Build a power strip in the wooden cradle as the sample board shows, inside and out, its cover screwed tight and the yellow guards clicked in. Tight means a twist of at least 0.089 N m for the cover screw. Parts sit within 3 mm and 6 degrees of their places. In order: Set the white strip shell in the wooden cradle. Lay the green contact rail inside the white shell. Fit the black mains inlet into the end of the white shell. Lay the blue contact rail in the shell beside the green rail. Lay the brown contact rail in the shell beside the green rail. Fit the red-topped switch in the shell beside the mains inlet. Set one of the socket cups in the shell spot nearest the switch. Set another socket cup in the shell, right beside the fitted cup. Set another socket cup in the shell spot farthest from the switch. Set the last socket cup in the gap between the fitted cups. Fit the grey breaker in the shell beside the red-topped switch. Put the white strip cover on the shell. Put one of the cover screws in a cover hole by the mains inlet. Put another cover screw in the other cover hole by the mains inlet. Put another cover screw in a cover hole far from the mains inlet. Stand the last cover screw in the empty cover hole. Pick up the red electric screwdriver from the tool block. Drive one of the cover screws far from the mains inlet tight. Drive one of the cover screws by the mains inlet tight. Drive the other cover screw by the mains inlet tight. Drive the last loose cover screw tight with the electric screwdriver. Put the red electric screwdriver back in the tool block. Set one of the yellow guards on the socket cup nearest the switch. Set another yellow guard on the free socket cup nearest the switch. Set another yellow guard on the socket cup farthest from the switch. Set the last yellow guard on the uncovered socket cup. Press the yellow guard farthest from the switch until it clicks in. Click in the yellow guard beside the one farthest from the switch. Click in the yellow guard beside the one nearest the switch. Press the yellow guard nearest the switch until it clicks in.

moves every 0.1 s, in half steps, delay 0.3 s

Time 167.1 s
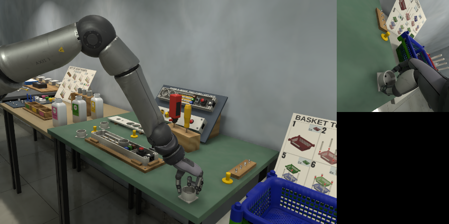C515 R521601410500600500600500499025t513512604i512562605m506537555r491534550e459496392

R462402544
R440406569501498503500
R423424588501500503500m500501499r500501499
R410452602500498504500e439444580
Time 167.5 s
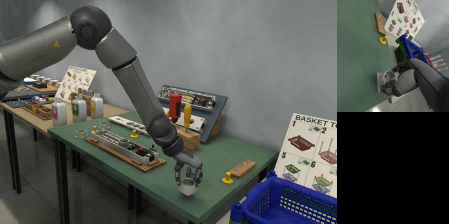C515 R519593413500600500600500500025t513512604i512562605m506537553r491535548e457492389

R404474610e442462588
R399488616498498505500e448476584
R398496618498498505500
R399498616499498506500
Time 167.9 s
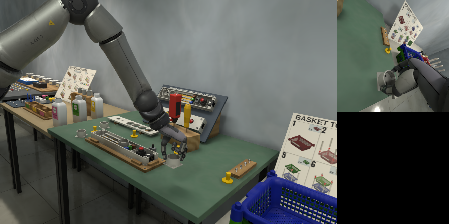C515 R507581427498600501600502500025t513512604i512562605m506538552r491536547e447479400

R397500616
R397498616500498504500
R398498618500496504500e467506553
R398498618500496504500e471512548
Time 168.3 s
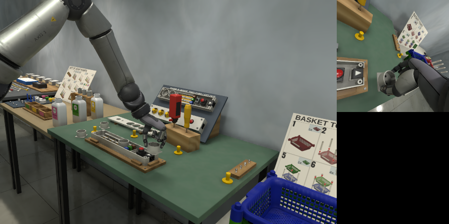C515 R490581447495600500600505501025t513512604i512562605m506538552r491536547e439475413

R399498616500496504500e472516551
R399500616500498504500e471522555
R399502616500498504500e469528558
R405520608500498504500e471540564
